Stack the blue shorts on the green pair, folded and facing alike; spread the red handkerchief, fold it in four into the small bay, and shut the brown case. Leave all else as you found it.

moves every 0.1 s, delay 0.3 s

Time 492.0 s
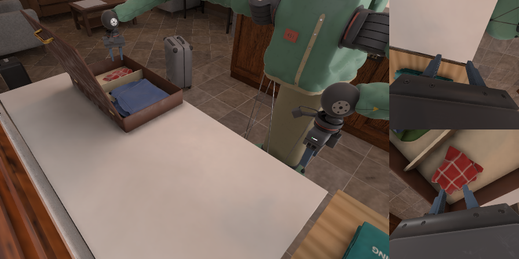C542 R388655573498600498406497466040e489571649 L590638372495600495572507569058e710555337

R498502505499518500500
R498503505499517500503
R499503505500517500500
R499504505500517499500
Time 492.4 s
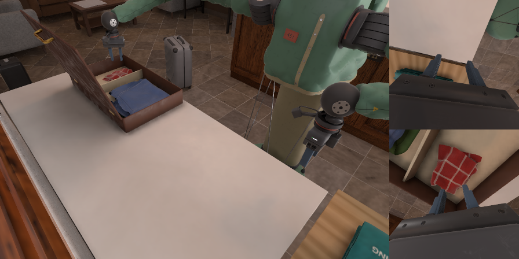C542 R387657576497600498400497492040e489571649 L590638372495600495572507569058e710555337

R498504504500516499500
R498504504499516500500
R499503503499516500500
R499503503500516500500
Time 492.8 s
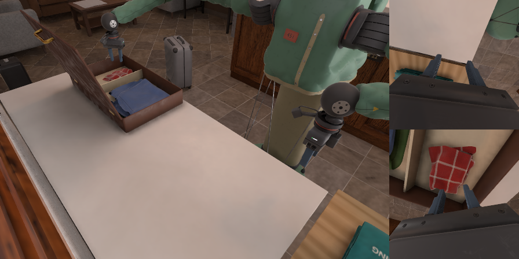C542 R386659578498600498402498517043e488572648 L590638372495600495572507569058e710555337

R499505502500514500500
R499506502499514500500
R499506503499514500500
R500506503499513500500
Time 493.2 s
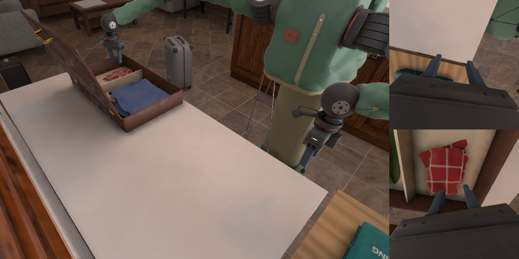C542 R384662579497600498408499539043e488572648 L590638372495600495572507569058e710555337

R500508502499513500500
R500508501499513500500
R500508501500512501500
R500508502500511501500
